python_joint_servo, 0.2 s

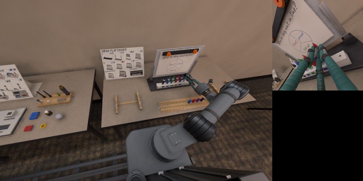R joints 78 -15 73 89 68 104 -12, 554 -422 125, 96 27 -1, 27 -96 -5, 18. Torso joints 688. Base. Camera 13 156 734, 60 -11 -79, -17 -98 0
arm.servo_j([1.366, -0.264, 1.272, 1.552, 1.184, 1.819, -0.209])
arm.gripper.move(0.018)
torso.move(0.688)
base.move(0.000, 0.000, 0.000)

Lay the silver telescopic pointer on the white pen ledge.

arm.servo_j([1.366, -0.264, 1.274, 1.550, 1.183, 1.820, -0.209])
arm.gripper.move(0.028)
